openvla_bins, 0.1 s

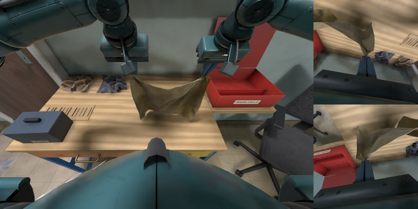R 166 -113 378, 0 28 96, -100 1 0, 2. L -78 -116 376, 0 27 96, -100 1 -1, 2. Base. Head 0 49. Camera 1287, 0 -66 -75

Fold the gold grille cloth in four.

131 126 124 128 128 128 0 126 126 124 128 128 128 0 128 128 128 128 128
